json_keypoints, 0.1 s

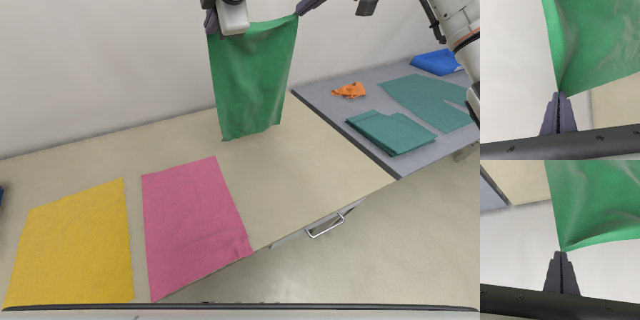R 786 -171 1262, 77 35 -53, -24 93 26, 1. L 675 74 1246, 77 35 -53, -48 -22 -85, 2. Base. Head 0 50. Camera 147 0 1367, 64 0 -77, 0 -100 0
{"right": {"points": [693.4, -213.1, 1325.5, 788.7, -181.1, 1259.0, 783.6, -161.2, 1264.6]}, "left": {"points": [581.8, 31.9, 1310.1, 669.3, 71.1, 1237.0, 679.9, 75.9, 1255.6]}, "base": [0.0, 0.0, 0.000], "head": [0.001, 0.874]}

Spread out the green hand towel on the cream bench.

{"right": {"points": [693.4, -213.1, 1325.6, 788.5, -180.6, 1259.3, 783.7, -161.9, 1264.6]}, "left": {"points": [581.7, 31.9, 1310.1, 669.7, 71.3, 1238.0, 679.4, 75.7, 1255.0]}}
